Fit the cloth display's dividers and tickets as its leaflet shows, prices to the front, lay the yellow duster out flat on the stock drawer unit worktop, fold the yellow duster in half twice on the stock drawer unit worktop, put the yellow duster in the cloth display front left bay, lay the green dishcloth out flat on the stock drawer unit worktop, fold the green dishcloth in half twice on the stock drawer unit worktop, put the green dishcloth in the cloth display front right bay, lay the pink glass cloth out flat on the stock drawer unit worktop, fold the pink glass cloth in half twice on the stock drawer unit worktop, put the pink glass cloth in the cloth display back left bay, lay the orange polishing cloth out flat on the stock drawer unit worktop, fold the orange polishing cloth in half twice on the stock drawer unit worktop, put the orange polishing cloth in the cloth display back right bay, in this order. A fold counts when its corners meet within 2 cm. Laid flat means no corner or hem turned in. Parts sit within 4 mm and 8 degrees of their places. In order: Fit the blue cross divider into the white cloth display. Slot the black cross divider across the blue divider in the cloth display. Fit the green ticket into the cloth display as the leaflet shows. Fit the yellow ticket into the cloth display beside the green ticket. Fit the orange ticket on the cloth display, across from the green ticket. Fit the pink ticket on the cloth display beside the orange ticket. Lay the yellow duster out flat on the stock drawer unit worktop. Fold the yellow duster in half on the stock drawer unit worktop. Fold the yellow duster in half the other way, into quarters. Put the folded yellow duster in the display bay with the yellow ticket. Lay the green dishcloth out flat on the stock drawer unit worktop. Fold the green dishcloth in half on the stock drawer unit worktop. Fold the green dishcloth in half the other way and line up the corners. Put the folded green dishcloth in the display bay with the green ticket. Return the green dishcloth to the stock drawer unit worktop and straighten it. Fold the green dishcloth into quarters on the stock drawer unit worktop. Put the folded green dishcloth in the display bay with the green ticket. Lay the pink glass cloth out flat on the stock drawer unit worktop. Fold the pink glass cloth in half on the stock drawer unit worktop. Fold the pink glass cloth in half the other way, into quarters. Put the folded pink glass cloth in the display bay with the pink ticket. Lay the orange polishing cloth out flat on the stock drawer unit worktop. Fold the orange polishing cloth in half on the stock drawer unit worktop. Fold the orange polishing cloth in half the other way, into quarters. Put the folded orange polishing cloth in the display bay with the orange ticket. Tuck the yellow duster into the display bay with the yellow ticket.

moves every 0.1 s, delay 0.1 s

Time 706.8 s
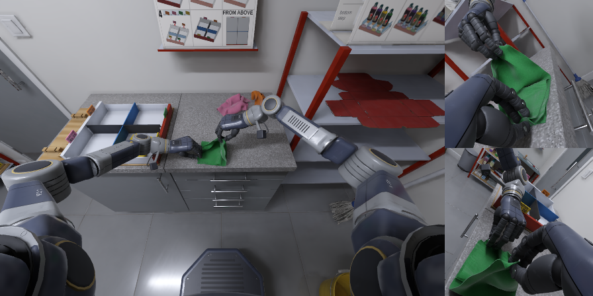C552 R501629361473596503404473511000t517546622i524555625m506553624r490543556l478542551e590588302 L472654358551585511417553481002t515462624i524444626m506445625r490460566l479461560e397586289 E500552

Lt500495500i500506500m500506500
Lt500493499i500506498m500506499
Lt500494499i499503499m500503498
Lt501488496i498506498m499506496r500500499l500500499
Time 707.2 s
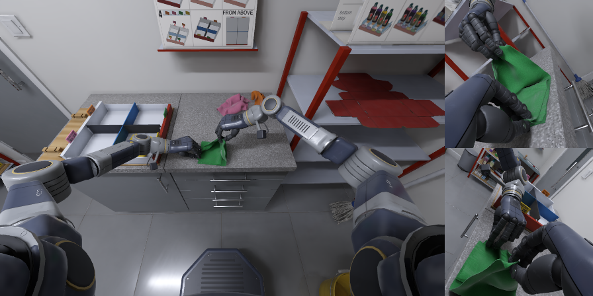C552 R501629362473596503404473510000t517546622i524555625m506553624r490543556l478542551e590588302 L472654358552585511417553481000t515461626i525450626m506448627r490460566l479461560e397586289 E500552

Lt501482493i497508497m499509495r500500497l500500497
Lt502479491i496511496m499511494l501500497
Lr500500497
Lr500500497l501499497
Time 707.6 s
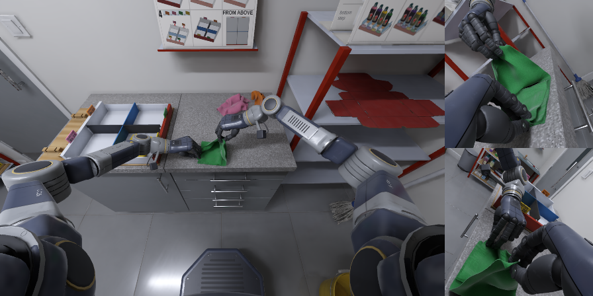C552 R501629362473596503404473511000t517546622i524555625m506553624r490543556l478542551e590588302 L472654358552585511417553481000t514460625i524451625m506449626r490460563l479461557e397586289 E500552

hold
R501500499 L501498499r500500497l500500498
R504501499 L502496499r500500497l500500498
R508501498 L502493499500500501500l500500498
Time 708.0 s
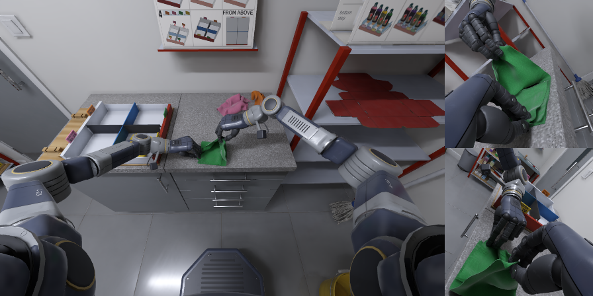C552 R502630362473596503404473510000t517546622i524555625m506553624r490543556l478542551e591589301 L472653358552585511417553481000t514460625i523451625m506449626r490460559l479460554e397586289 E500552

R512502498500500499500 L503490499500500502500r500499498l500499498
R514504497e506497497 L504487499500500503500r500499498
R514504497499500499500e506498497 L506487498499500502500l500499499
R514503498500500499500e504500497 L508486497499501502500r499499499l500499499
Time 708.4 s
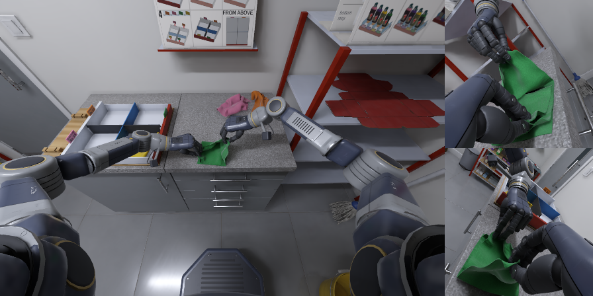C552 R507631361475597503404474511000t517546622i524555625m506553624r490543556l478542551e594589299 L473648358549587511415550481000t514460625i523451625m506449626r490459557l479459552e395581290 E500552

R514504498500500498500 L509486497500501502500
R512504498 L509486498500501502500r500498499
R509503498 L507489498
R507501498 L505492498500501501500
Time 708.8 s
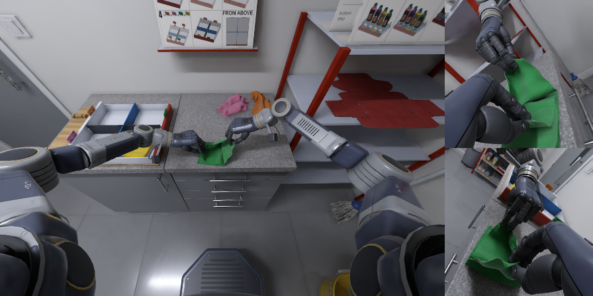C552 R512633361476597503403476511000t517546622i524555625m506553624r490543556l478542551e596589297 L477643357547588509414548482000t514460625i523451625m506449626r490457556l478458551e395577292 E500552

hold
hold
hold
L500499499
hold
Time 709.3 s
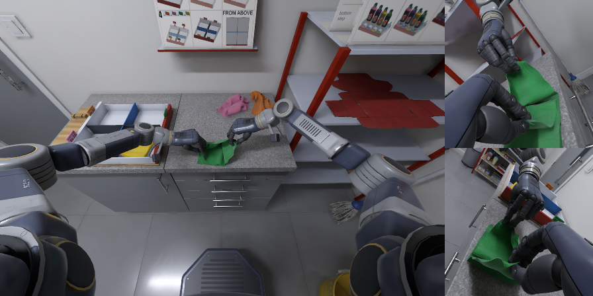C552 R513633361476597503403476511000t517546622i524555625m506553624r490543556l478542551e596590297 L477643357546588509414547483000t514460625i523451625m506449626r490457556l478458551e395576292 E500552

R501500499 L501499499
R502501499 L504496498
R504501499 L507492498500501500500
R506502498 L510489497500502500500
R507504498 L513487497500502500500
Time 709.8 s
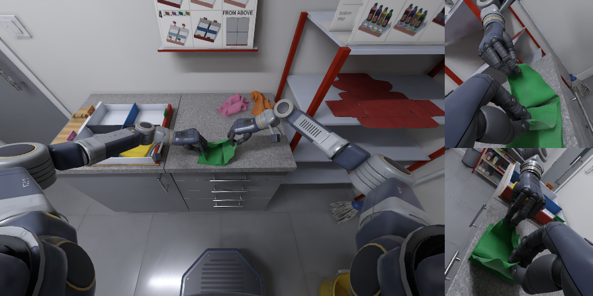C552 R514634361476597503403476511000t517546622i524555625m506553624r490543556l478542551e597590296 L479641357546588509413547483000t514460625i523451625m506449626r490457556l478458551e395574293 E500552

R507504498500500501500 L514485497500502500500
R508504498 L514485496500502500500
R508504498 L514486497500502500500
R507504498500500501500 L515487497500502500500
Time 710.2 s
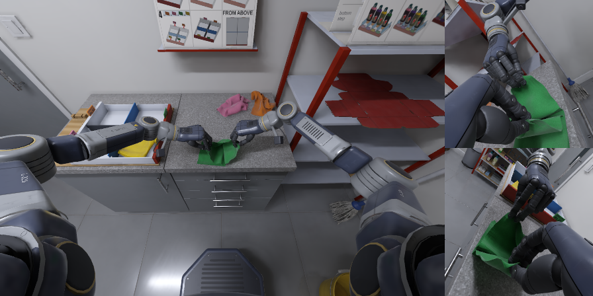C552 R517636360475597503404475511000t517546622i524555625m506553624r490543556l478542551e597592295 L484635356546588507413547486000t514460625i523451625m506449626r490457556l478458551e396571295 E500552

R507504498 L517489497500502500500
R507504497 L517491496500502500500
R507504497501500501500 L518491496500503500500
R507504497 L517491496
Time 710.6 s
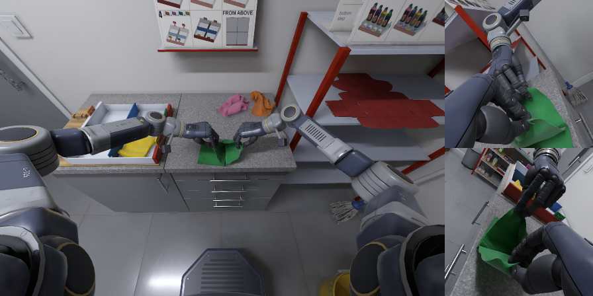C552 R521638360474597503404474511000t517546622i524555625m506553624r490543556l478542551e598594292 L493630354546588505412547489000t514460625i523451625m506449626r490457556l478458551e400567299 E500552

R505503498 L513493497500502500500
R503502499 L509495497
hold
L501499499
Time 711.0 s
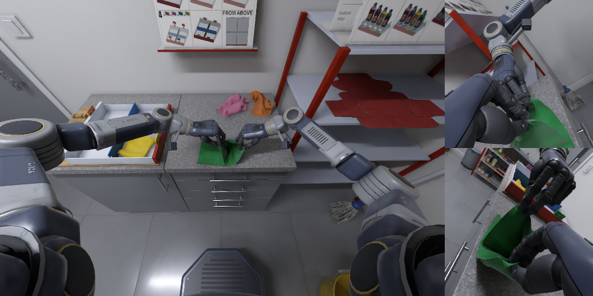C552 R522640359473596503404473510000t517546622i524555625m506553624r490543556l478542551e599595291 L498628354546588504412547491000t514460625i523451625m506449626r490457556l478458551e402566301 E500552

R500499498
hold
hold
hold
hold
